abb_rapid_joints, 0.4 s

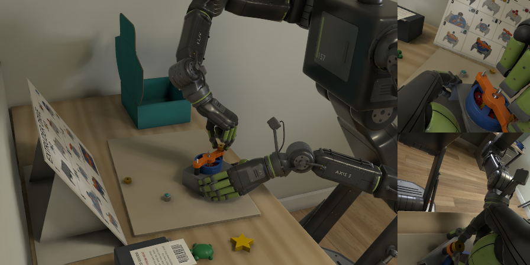R joints 99 11 -124 80 -32 64 74, 398 1 911, 0 1 -100, -84 54 0, 6, tips 15 31 124, 16 60 126, 7 44 67, -10 41 59, -21 40 54. L joints -13 12 -23 120 -4 -38 79, 423 49 848, 41 -74 -53, -88 -48 -1, 96, tips 16 17 121, 22 -111 121, 5 -110 125, -12 -103 123, -28 -104 103. Torso joints 444. Base. Camera 826 995 1529, -30 -83 -48, -95 32 5
T_ROB_R: MoveAbsJ [99.5,11.2,-123.7,79.9,-31.6,64.2,74.4], vmax, fine, tool0;
T_ROB_R: g_MoveTo 5.6;
T_ROB_R: Set_thumb [14.6,31.3,124.2];
T_ROB_R: Set_index [15.5,59.7,125.8];
T_ROB_R: Set_middle [6.6,44.2,67.2];
T_ROB_R: Set_ring [-9.6,40.6,59.3];
T_ROB_R: Set_little [-21.1,39.9,54.1];
T_ROB_L: MoveAbsJ [-13.4,11.5,-22.7,119.7,-4.3,-38.4,79.1], vmax, fine, tool0;
T_ROB_L: g_MoveTo 96.0;
T_ROB_L: Set_thumb [15.8,17.0,120.6];
T_ROB_L: Set_index [21.8,-110.8,121.0];
T_ROB_L: Set_middle [4.8,-109.9,124.8];
T_ROB_L: Set_ring [-11.7,-103.3,122.5];
T_ROB_L: Set_little [-28.1,-103.5,102.7];
Set_torso [444.1];
Set_base [0.0,0.0,0.0];

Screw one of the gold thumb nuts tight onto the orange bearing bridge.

T_ROB_R: MoveAbsJ [109.5,19.4,-134.5,102.2,-30.4,23.0,113.6], vmax, fine, tool0;
T_ROB_R: g_MoveTo 0.0;
T_ROB_R: Set_thumb [16.1,43.0,121.1];
T_ROB_R: Set_index [17.4,47.0,121.7];
T_ROB_R: Set_middle [6.6,44.1,63.9];
T_ROB_R: Set_ring [-10.0,42.0,56.6];
T_ROB_R: Set_little [-21.2,41.1,51.4];
T_ROB_L: MoveAbsJ [-13.3,11.7,-22.6,119.7,-3.9,-38.6,79.3], vmax, fine, tool0;
T_ROB_L: Set_thumb [14.3,3.5,123.7];
T_ROB_L: Set_index [19.4,-96.9,124.9];
T_ROB_L: Set_middle [3.9,-98.7,125.9];
T_ROB_L: Set_ring [-11.7,-101.4,122.5];
